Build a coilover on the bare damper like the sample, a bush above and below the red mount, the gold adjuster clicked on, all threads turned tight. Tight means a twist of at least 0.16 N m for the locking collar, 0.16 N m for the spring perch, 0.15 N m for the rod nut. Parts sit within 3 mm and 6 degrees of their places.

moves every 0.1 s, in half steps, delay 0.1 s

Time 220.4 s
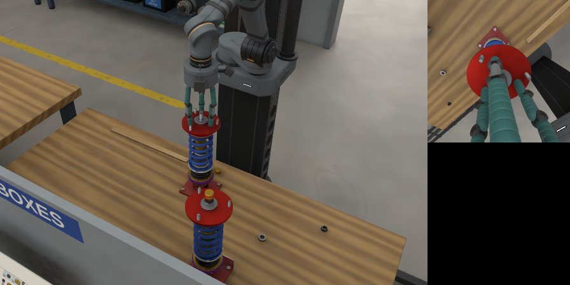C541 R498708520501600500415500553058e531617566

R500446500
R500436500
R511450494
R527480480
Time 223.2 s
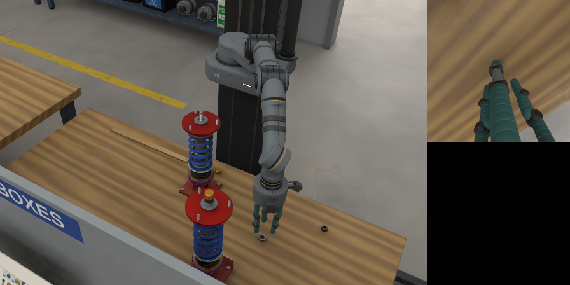C541 R549774466500600501415500553044e549671517

hold
R499516498
R499532498
R499540498
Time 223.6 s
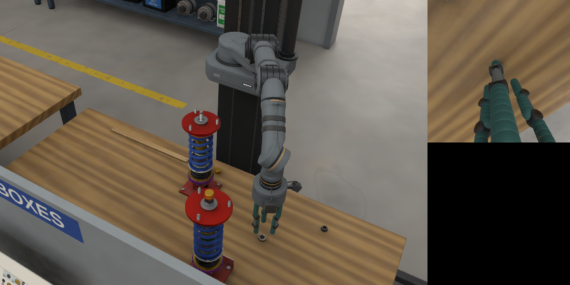C541 R549776466500600501415500553044e549674517

R499542498500500500477
R500538500
R499532498
R499520498
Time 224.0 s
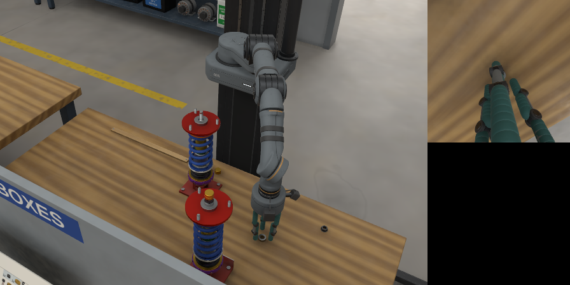C541 R549784466500600501415500553034e549680515

R500506500
hold
hold
R498478501
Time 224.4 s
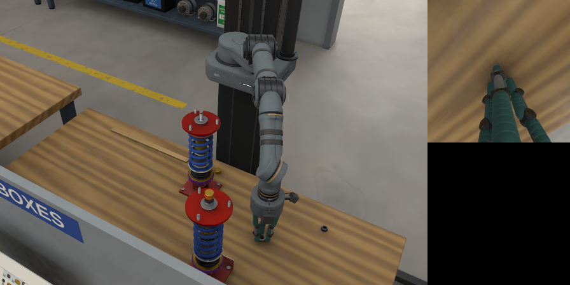C541 R549786466500600501415500553025e549681515

R494454505
R480428517
R467416530
R460408536e485416536
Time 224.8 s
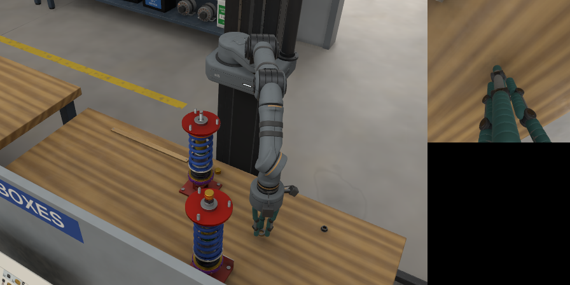C541 R546775468501600499415501553025e547666519

R457408539
R457406539
R455406537
R454408538
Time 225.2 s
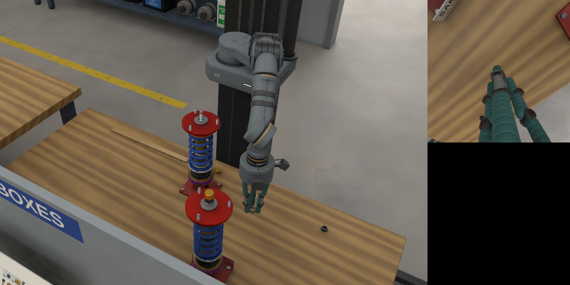C541 R537755476501600499415501553025e543649528

R454408538
R455406537
R455408537
R454408538
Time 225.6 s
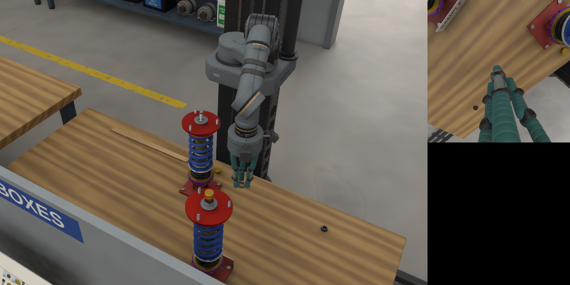C541 R528735483501600499415501553025e539635538

R454408541
R452408542
R452410542
R449416545e482472541
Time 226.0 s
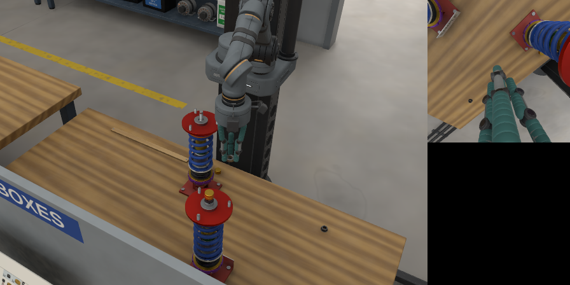C541 R518715492501600499415501553025e535625548

R446420550
R442428556
R435438562
R430454569
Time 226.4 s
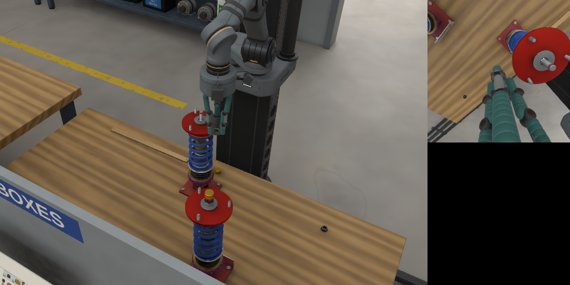C541 R506699503501600499415501553025e531619558

R431470570
R439482558
R452492542501500502500
R474498522
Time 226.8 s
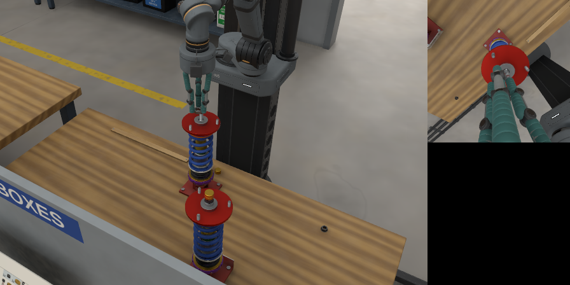C541 R493693516501600500415501553025e527616565

hold
hold
hold
R518506506
